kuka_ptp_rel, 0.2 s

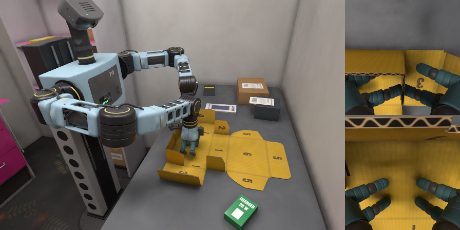R joints 90 17 -103 88 -89 77 161, 463 -17 779, 0 0 -100, 0 100 0, 40, tips 19 -28 112, 19 28 113, -19 28 113, -19 -28 113. L joints 89 42 -97 112 86 -83 -19, 421 123 803, 0 0 -100, -1 100 0, 40, tips 19 28 112, 19 -28 112, -19 -6 106, -19 7 106. Torso joints 583. Base. Camera 622 -659 1342, -29 82 -50, 95 30 -7

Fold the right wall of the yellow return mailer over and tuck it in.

R: GRIP(49.3)
L: GRIP(43.2)
L: SET_thumb({thumb_x 0.0, thumb_y 3.1, thumb_z 1.8})
L: SET_index({index_x 0.0, index_y -2.3, index_z 2.0})
L: SET_middle({middle_x 0.0, middle_y -12.5, middle_z 9.0})
L: SET_ring({ring_x 0.0, ring_y 12.6, ring_z 8.9})
